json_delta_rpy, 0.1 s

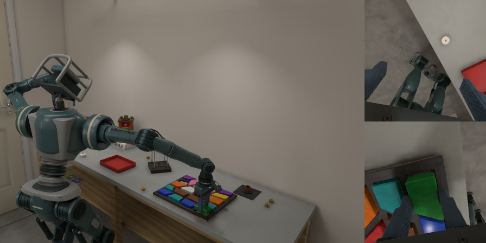R 82 -757 39, -1 1 -100, -94 34 1, 39. L 369 287 374, 0 -1 -100, 46 -89 1, 110. Base. Camera -1044 -1010 764, 92 31 -26, 33 -94 4

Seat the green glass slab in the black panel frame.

{"right": {"position": {"x": -0.5, "y": 0.2, "z": -3.5}, "grip": 0.27}}
